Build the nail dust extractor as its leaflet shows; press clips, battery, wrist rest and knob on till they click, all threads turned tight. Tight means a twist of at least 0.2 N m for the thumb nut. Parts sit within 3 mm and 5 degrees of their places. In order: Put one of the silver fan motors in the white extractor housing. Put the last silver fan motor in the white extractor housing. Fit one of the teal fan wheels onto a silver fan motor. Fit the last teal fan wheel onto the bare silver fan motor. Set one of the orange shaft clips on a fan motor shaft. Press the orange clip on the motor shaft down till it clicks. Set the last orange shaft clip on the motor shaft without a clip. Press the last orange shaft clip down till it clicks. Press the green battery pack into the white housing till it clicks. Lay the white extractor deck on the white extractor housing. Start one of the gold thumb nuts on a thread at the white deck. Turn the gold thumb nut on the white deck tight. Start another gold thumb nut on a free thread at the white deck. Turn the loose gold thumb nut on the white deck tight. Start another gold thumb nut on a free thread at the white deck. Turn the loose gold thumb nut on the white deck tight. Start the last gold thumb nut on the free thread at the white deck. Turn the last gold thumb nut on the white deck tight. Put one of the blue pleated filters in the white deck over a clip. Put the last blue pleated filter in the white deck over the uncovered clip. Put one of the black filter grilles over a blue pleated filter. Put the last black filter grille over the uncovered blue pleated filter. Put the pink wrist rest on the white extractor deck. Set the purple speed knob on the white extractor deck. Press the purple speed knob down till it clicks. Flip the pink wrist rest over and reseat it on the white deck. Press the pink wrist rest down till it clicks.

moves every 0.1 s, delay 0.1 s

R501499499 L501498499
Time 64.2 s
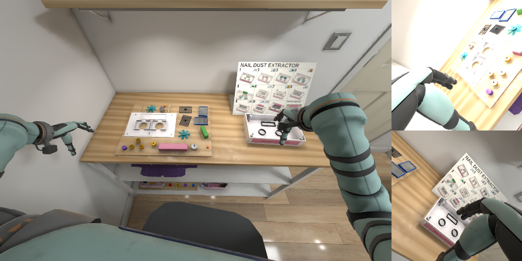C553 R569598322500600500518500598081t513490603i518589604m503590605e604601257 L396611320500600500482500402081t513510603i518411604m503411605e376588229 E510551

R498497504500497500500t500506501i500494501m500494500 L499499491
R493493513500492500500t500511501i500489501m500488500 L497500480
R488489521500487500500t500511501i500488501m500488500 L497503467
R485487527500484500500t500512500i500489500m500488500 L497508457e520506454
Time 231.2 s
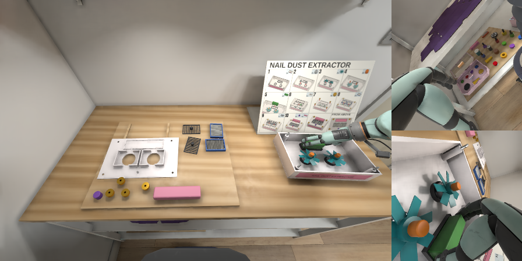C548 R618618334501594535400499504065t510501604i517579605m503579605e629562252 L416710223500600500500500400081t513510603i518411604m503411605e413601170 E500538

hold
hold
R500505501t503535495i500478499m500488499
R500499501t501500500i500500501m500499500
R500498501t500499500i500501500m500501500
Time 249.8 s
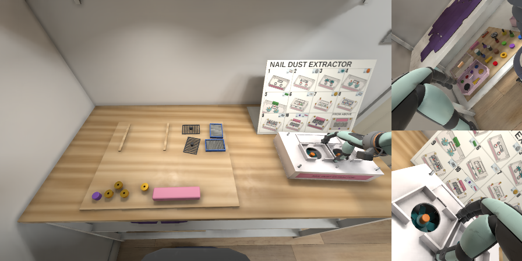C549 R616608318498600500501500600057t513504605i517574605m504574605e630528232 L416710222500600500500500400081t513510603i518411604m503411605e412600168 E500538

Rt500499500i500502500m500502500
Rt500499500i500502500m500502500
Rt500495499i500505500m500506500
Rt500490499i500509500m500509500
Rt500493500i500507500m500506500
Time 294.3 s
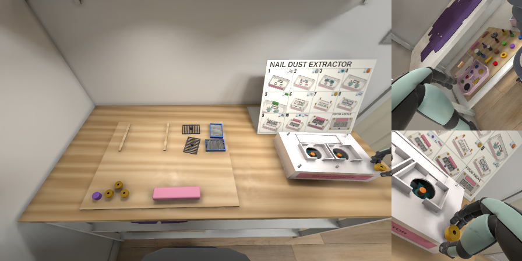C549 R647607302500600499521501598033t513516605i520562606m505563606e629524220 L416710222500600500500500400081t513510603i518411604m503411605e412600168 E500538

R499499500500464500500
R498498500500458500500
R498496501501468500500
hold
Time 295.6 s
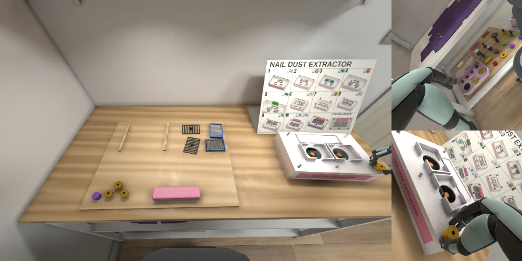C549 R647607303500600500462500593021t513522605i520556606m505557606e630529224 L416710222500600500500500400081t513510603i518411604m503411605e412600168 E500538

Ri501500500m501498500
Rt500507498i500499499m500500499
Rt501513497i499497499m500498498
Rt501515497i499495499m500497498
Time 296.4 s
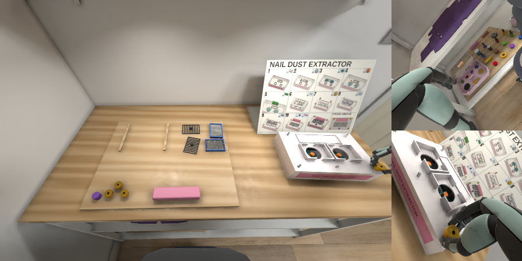C549 R647607303500600499470501595017t513524604i520554605m505554605e630529223 L416710222500600500500500400081t513510603i518411604m503411605e412600168 E500538

R500497500501536500500t501513496
R499498500501531500500
R498498500500529500500m499494498
R498498500500531500500
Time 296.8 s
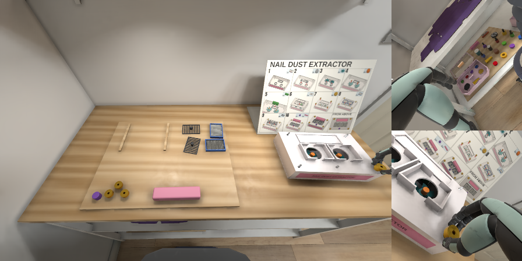C549 R647607303500600499522501597017t513524604i520554605m505555605e629524220 L416710222500600500500500400081t513510603i518411604m503411605e412600168 E500538

R499498500500537500500
R500498500501542500500
R500498500500546499500
R500498500500551499500
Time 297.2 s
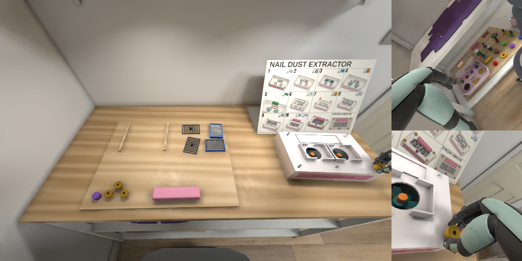C549 R646607303499600500569501572017t512525604i520554605m505555605e629524222 L416710222500600500500500400081t513510603i518411604m503411605e412600168 E500538

R500498500500554499500
R500498499499554500500
R500498499499554500500t503512497i499494498
R499498499499552500500
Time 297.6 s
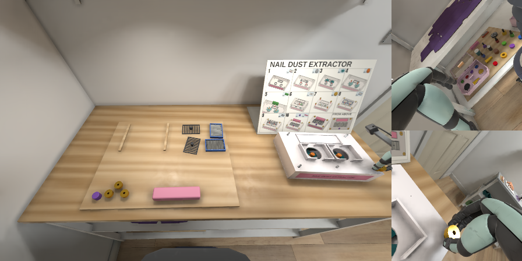C549 R647607303499600501600501502017t512525604i520553605m505555605e630529235 L416710222500600500500500400081t513510603i518411604m503411605e412600168 E500538

R499498499498534500500
hold
R499497499499502500500
hold
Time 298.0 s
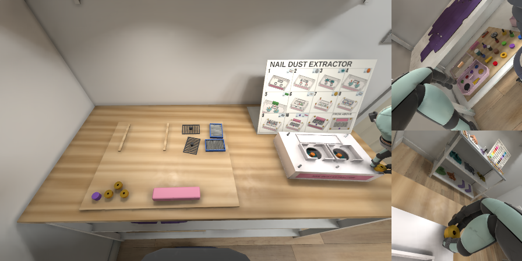C549 R647607303500600500589500454017t513524604i520553605m505555605e629534245 L416710222500600500500500400081t513510603i518411604m503411605e412600168 E500538

R499498499t502510497i499495499m500495498
Rt501504499i500498499m500498499
R499498499500498500500t500499500i500501500m500501500
R499498499500497500500t500499500i500501500m500501500
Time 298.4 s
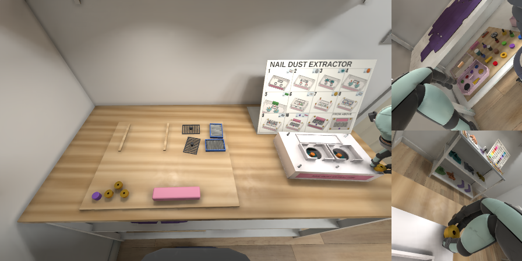C549 R647607303500600500589500454018t513524604i520554605m505555605e629534245 L416710222500600500500500400081t513510603i518411604m503411605e412600168 E500538

R499498499500494500500t500498500i500502500m500502500
R499498499501477500500t500498500i500502500m500502500
R499498499501459500500t500494500i500505500m500505500
R500497498500450500500i500505500m500505500
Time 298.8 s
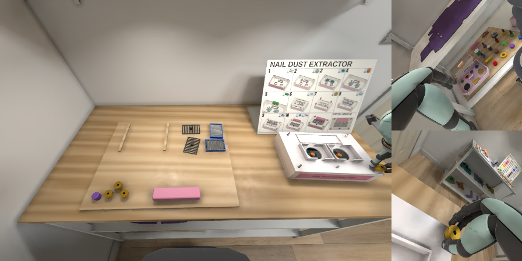C549 R647607303500600500597500478023t513522604i521556605m505558605e630533242 L416710222500600500500500400081t513510603i518411604m503411605e412600168 E500538

R499497498500447500500i500504500
R499498499501447500500i500503500m501502500
R499498499501448500500e497488469
R499498499500452500500
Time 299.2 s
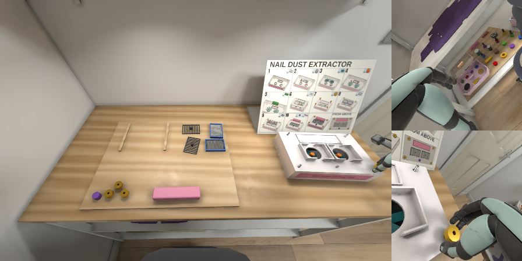C549 R647607303500600500585500553032t513517604i521562605m505562605e630526228 L416710222500600500500500400081t513510603i518411604m503411605e412600168 E500538

R499499498500456501500
R500499498500461501500
R501497500501467501500
R501497500501471500500
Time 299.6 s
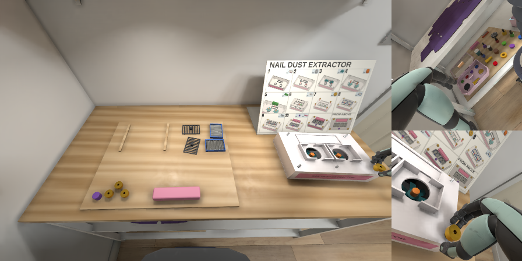C549 R646607303499600499537501593033t513517604i521562605m506562605e628523221 L416710223500600500500500400081t513510603i518411604m503411605e412600169 E500538

R501498500501472499500e503510497
R500499499500469500500
R498499499500462500500
R498497500501461500500
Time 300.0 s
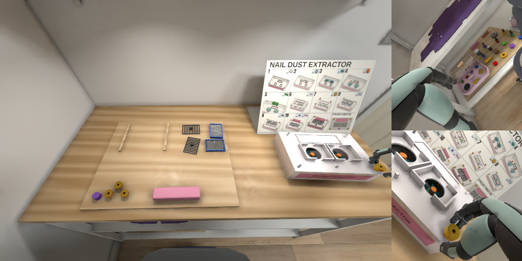C549 R647607302500600499492501600033t512517604i521562605m506562605e629527220 L416710223500600500500500400081t513510603i518411604m503411605e412600169 E500538

R498496502501476500500
R499497501501492500500
hold
R499498499500500500500
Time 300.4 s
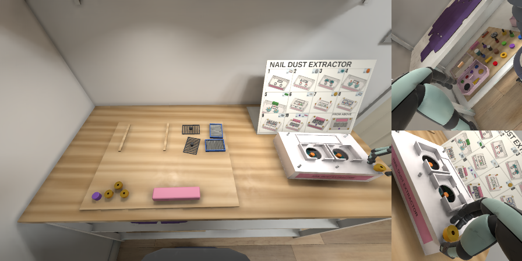C549 R647607303500600500463500593033t512517604i521562605m506562605e630529224 L416710222500600500500500400081t513510603i518411604m503411605e412600168 E500538

hold
R499498499t500504500i499497500m500497500
Rt500505500i499495500m500495500
Rt500505500
Rt500504500i500496500m500495500
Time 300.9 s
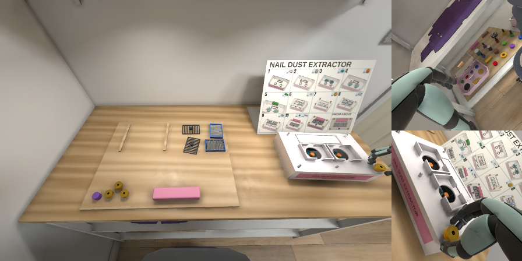C549 R647607303500600500463500593028t513519604i520560605m506560605e630529224 L416710222500600500500500400081t513510603i518411604m503411605e412600169 E500538

Rt500504500i500496500m500495500
Rt500499500i500496500m500495500
Ri500496500m500495500
Rt500501500i500499500m500499500
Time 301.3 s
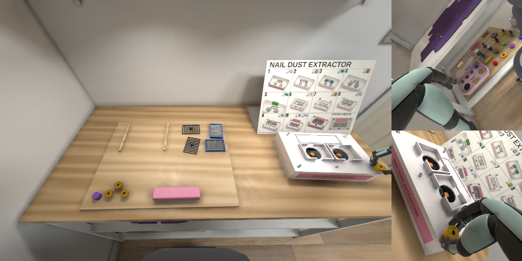C549 R647607303500600500463500593020t513522605i520555605m506555605e630529225 L416710223500600500500500400081t513510603i518411604m503411605e412600169 E500538

Rt500507499i500498500m500498499
Rt501512497i499496498m499496497
R499499499500504500500t501515496i499494498m499493497
R499499499499520500500t501511497i499495498m500494497
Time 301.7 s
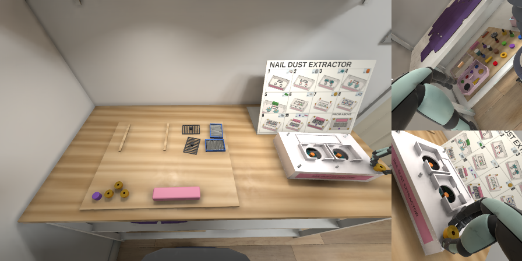C549 R647607303500600500464500593018t513523604i520554605m505554605e630529224 L416710223500600500500500400081t513510603i518411604m503411605e412600169 E500538

R500499499499536500500t500508498i500497499m500495498
R500498499501538500500i500496499
R499498499501532500500t500510498i499495499m500494498
R499498499500529500500t501511497m500493498
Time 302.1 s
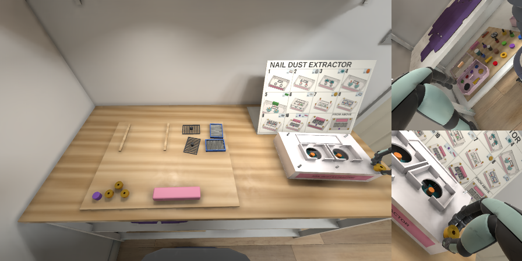C549 R647607303500600500510500599018t513524604i520554605m505555605e630526220 L416710223500600500500500400081t513510603i518411604m503411605e412600169 E500538

R498499499500529500500i499494499
R498499499500532500500i499494498m499492497
R499499499500538500500
R500498500500543500500
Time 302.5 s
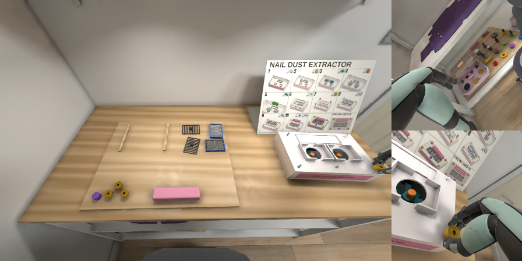C549 R646607303499600499554501584017t512525604i520554605m506555605e628523221 L416710222500600500500500400081t513510603i518411604m503411605e412600168 E500538

R500498499500548499500
R499499499500552499500
R499499499499554499500
R499498499499554500500
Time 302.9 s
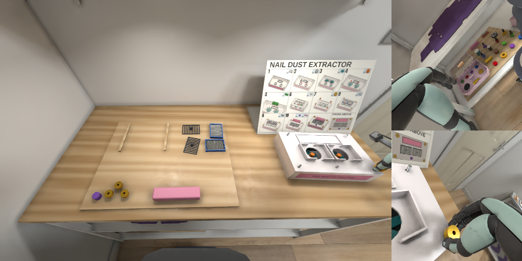C549 R647607303499600501597500526017t513524604i520554605m505554605e630527229 L416710222500600500500500400081t513510603i518411604m503411605e412600168 E500538

R499498499499554500500
R499498499499547500500
R498498499499527500500
hold
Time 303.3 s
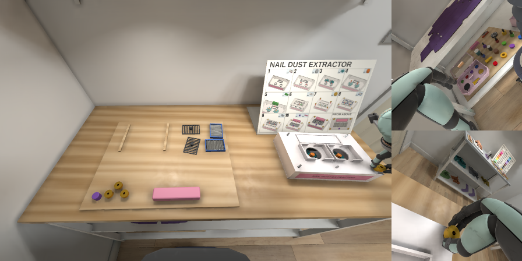C549 R647607303500600501590501456017t512524604i520553605m505554605e630534243 L416710222500600500500500400081t513510603i518411604m503411605e412600168 E500538

hold
R498498498499499500500i499495499m500494498
R499498499499498500500t500505499i500498499m500497499
R499498499500497500500t499500500i500500499m500501500
